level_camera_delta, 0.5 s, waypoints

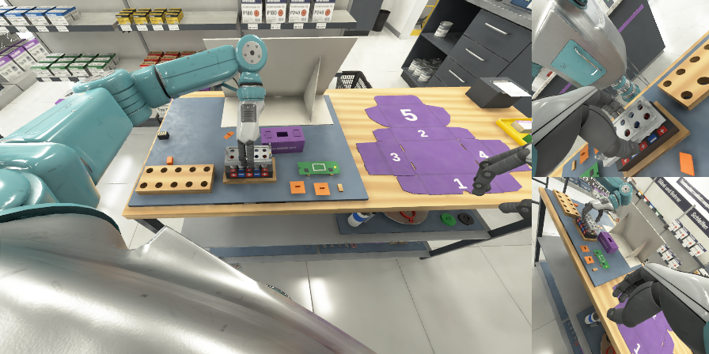R 375 267 147, 0 100 0, -45 0 89, 22, tips 15 28 124, 23 65 125, 6 65 125. L -47 381 341, 0 100 0, -3 0 100, 53, tips 15 -10 124, 23 -78 125, 7 -78 125. Base. Camera 478, 0 82 57, 100 0 0

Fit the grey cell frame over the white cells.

R500500500500500500499t500500500i500500500m500499500 L500510500500500500485t502472495i499513498m499515496
